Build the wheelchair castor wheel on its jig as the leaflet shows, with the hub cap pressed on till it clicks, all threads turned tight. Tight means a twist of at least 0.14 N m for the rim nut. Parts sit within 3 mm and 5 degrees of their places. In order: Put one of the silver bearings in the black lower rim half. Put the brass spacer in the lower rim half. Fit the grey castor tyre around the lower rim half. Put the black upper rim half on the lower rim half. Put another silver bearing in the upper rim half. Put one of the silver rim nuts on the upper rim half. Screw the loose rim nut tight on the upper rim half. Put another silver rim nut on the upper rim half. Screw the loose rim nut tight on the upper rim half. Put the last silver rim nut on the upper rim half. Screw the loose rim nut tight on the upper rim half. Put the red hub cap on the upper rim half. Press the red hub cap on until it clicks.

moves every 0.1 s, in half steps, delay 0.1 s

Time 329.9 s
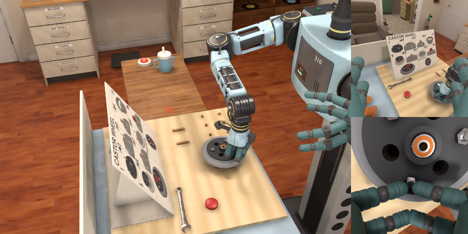C538 R539718471500600500552500585004t519491610i519511610m481505606r481496606e529651546 L562621400412528538536489593112t519566631i519434631m481434631r481566631e633678386

hold
Rt500510492i500485488m500490491r500510491
Rt500501500i500501500m500501500r500501500
Rt500498500i500502500m500502500r500498500
Rt500495500i500505500m500504500r500496500
R500500504500502500500t500493499i500507500m500506500r500493500
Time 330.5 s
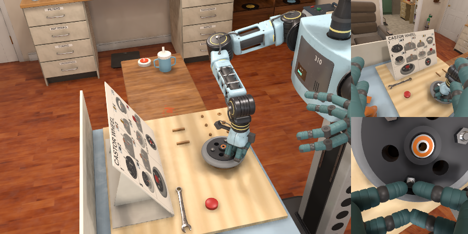C538 R539718471500600500553500585006t519490610i519512610m481507607r481494607e529651547 L562621400412528538536489593112t519566631i519434631m481434631r481566631e633678386

R502500502i500504499m500506501r500493501
Rt500498499i500501499m500505501
Ri500499499m500503501r500497501
Rt500501500m500502501r500498501
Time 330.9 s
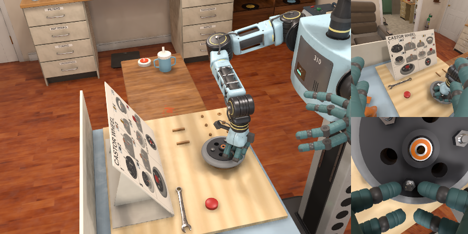C538 R539718472500600500553500585016t519484609i519516609m481513608r481487608e529651547 L562621400412528538536489592112t519566631i519434631m481434631r481566631e633678386

hold
hold
R502480502
R502462502
R502442502
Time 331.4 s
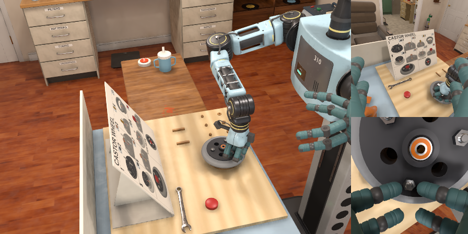C538 R539717472500600500553500585015t519485609i519516609m481515609r481485609e529651547 L562621400412528538536489593112t519566631i519434631m481434631r481566631e633678386

R502434502
R502436502
R500450502
R500468502
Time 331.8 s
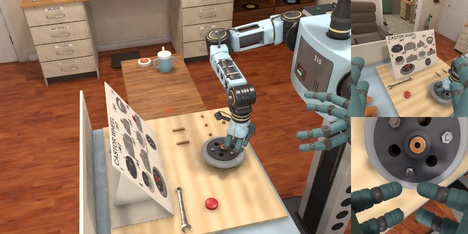C538 R539707472500600500553500585015t519485609i519516609m481515609r481485609e528647547 L562621400412528538536489593112t519566631i519434631m481434631r481566631e633678386

hold
hold
hold
hold
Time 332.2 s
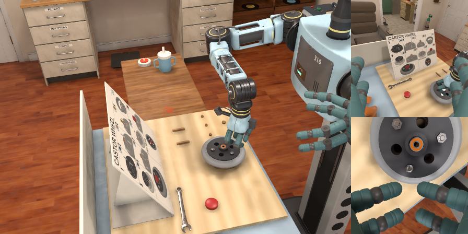C538 R539703472500600500553500585015t519485609i519516609m481515609r481485609e528645547 L562621400412528538536489593112t519566631i519434631m481434631r481566631e633678386

Rt500498503i500501503m500502503r500498503
Rt500488514i500511514m500513514r500487514
Rt500472521i500530522m500531522r500469522
Rt500461518i500543519m500543519r500457519
Rt500463507i500538509m500538509r500462509
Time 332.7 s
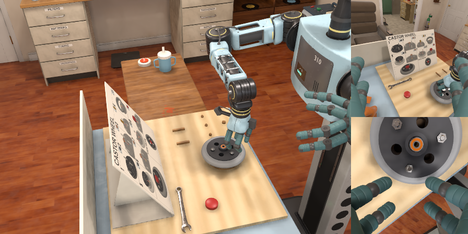C538 R539703472500600500553500585068t518457631i519541630m481542630r481458630e528645547 L562621400412528538536489593112t519566631i519434631m481434631r481566631e633678386

Ri500525501m500525501r500475501
Rm500511499r500489499
hold
Rt500499500
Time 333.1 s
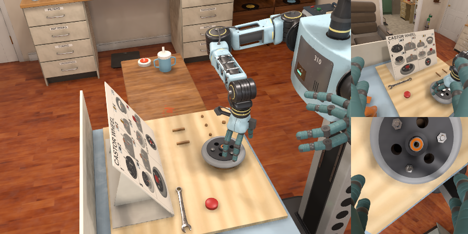C538 R539703472500600500553500585112t518435631i519566631m481566631r481434631e528645547 L562621400412528538536489593112t519566631i519434631m481434631r481566631e633678386

R500494500502508500500t500513500i500488500m500488500r500512500
R498484494504522500500t500513500m500488500r500512500
R493480485508544499500t500511499i500490499m500490499r500510499e504486468
R488484477512568499500t500511500i500491499m500490499r500510499e507488454
R484492471516584497500t500512500i500490499m500489499r500511499e512494447
